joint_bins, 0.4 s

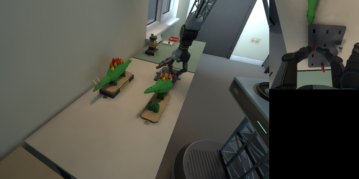R joints 30 29 -23 130 36 23 -63, 395 -380 59, 8 -3 -100, 93 -35 8, 12, tips 0 -19 176, 30 125 157, 0 17 178, -30 125 157. Torso joints 480. Base. Camera 586 510 569, 8 -79 -61, -99 -12 2

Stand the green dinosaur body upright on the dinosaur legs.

128 128 128 128 128 128 128 4 128 132 128 128 128 128 128 124 128 128 128 128 128 128 128 128
